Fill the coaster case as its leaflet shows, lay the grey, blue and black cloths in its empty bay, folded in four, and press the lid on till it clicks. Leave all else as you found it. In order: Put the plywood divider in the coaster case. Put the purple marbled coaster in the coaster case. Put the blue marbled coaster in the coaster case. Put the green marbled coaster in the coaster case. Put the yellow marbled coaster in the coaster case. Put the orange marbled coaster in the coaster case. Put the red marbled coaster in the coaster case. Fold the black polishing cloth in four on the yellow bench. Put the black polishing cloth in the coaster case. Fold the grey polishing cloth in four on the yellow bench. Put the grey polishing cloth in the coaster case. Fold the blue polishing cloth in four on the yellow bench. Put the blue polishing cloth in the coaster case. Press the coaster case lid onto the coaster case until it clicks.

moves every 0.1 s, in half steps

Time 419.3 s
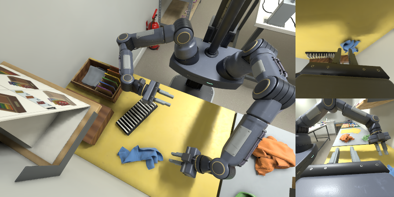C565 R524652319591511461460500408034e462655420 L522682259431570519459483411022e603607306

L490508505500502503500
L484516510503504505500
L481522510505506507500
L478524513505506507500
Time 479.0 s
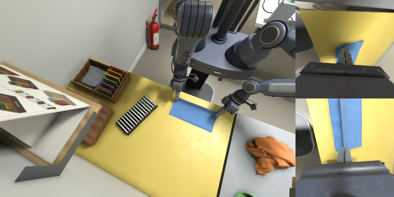C565 R538694341498585448462451421002e533569349 L592694315456584469461451422002e665591301

R504510514 L504512511
L502506504
hold
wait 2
R499500501500502500512 L500500500499500499512
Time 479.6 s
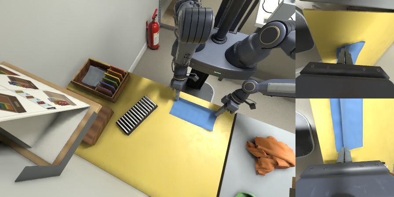C565 R539695342498585447462450422002e534572347 L592695316456584469461451422002e666595300

hold
hold
hold
hold
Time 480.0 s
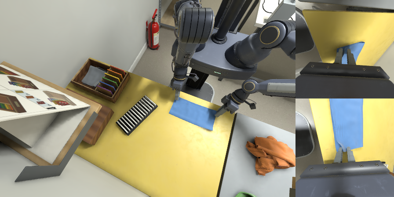C565 R538695342497585447461450422014e534572347 L592695316456584468461450423014e666595300

R500500500
hold
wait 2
R501488511500498500500 L503494505
R504476520500500500504 L508486509
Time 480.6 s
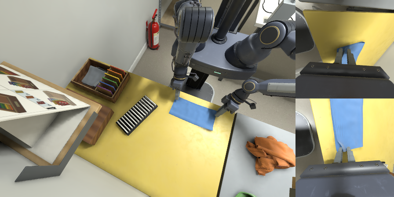C565 R538694343498585447462450422014e534572347 L593695316456584468461450422014e666595300

R506466521501504499500 L514478515501500501500
R509464514504512496512 L517472517
R510466498508520491500 L516470512504502498500
R510470485511526488514 L513468503507506495500
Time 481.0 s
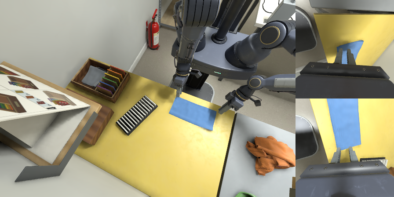C565 R540688345496586450454454424026e535562352 L596690318456585470461452422014e669588303

R510474480512528489500 L511468494508508491500
R513474479512530489507 L512468489509510490500
R513474479512530489500 L512468487511510488500
R513474479511530488506 L512468487512510489500
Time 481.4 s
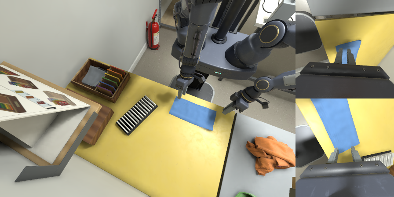C565 R543682339493591460434466433046e539552361 L598683316461590479452461422014e664569310

R511478478511530488500 L511466488511510491500
R511482478509530490504 L511468488509510490500
R511492478509530492500 L512474489509510490500
R511498478509532492503 L512476489508512491500
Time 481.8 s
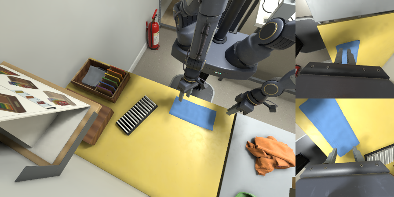C565 R545679335492594468419475447053e547547366 L601677313466593489444470423014e653552319

R511502478508532491500 L512482492505516494500
R511500478507532493504 L511484491502516494500
R511500478508532494500 L511486491504516493500
R513500477508532494503 L512486492505516494500
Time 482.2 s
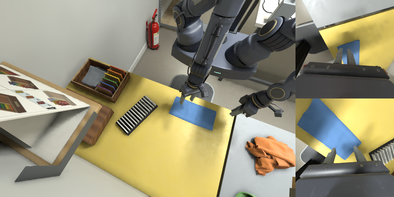C565 R548680330491597476408483466060e561548367 L603674311469595495434475429014e642544326

R513502477507532493500 L512486492505518494500
R513502477507532493504 L514486491505518494500e460486515
R511502478507530493500 L514486491504516493500e463488515
R511500478507530493503 L512488492504516493500e472492510
